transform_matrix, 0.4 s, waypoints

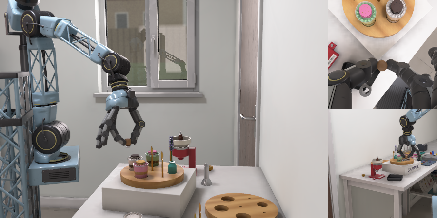R 355 -429 159, 8 -37 -92, -97 -25 2, 13, tips 0 -20 175, 30 95 177, 0 16 178, -30 94 176. Camera 222 -1555 417, 23 96 -14, 97 -23 -1
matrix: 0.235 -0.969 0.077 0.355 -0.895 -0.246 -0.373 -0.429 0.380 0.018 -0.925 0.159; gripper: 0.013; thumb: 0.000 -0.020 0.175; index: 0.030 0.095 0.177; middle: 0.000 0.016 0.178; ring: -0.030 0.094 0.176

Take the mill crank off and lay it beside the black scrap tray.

matrix: 0.291 -0.953 0.088 0.312 -0.865 -0.301 -0.401 -0.424 0.409 0.040 -0.912 0.076; gripper: 0.000; thumb: 0.000 -0.002 0.168; middle: 0.000 -0.012 0.164
